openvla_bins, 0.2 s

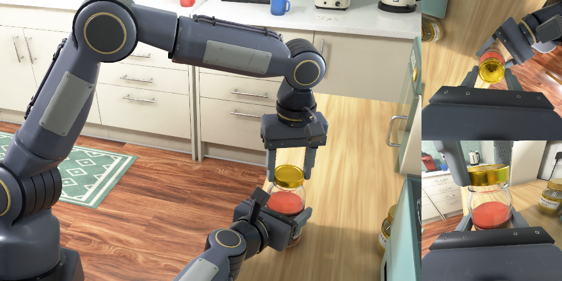R 158 132 893, 61 -27 74, 78 33 -53, 75. L 150 63 837, 1 85 53, -100 6 -7, 60. Camera 665, -1 -85 -53

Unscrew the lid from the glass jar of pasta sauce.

128 128 128 128 128 128 139 128 127 127 127 59 85 104
